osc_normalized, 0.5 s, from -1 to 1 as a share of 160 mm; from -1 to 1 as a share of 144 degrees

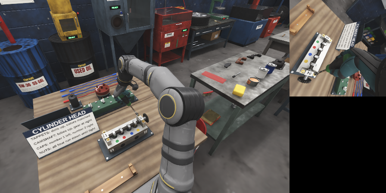R 507 -95 271, 0 -41 -91, 38 84 -38, 20, tips 13 22 104, 20 54 105, 5 55 105. Base. Camera 11 113 753, 64 -41 -65, -54 -84 0

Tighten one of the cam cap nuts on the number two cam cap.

[0.001, -0.156, 0.039, 0.060, -0.028, -0.080, 0.87, 0.000, 0.000, 0.000, 0.000, 0.000, 0.000, 0.000, 0.000, 0.000, 0.000, 0.000, 0.000]
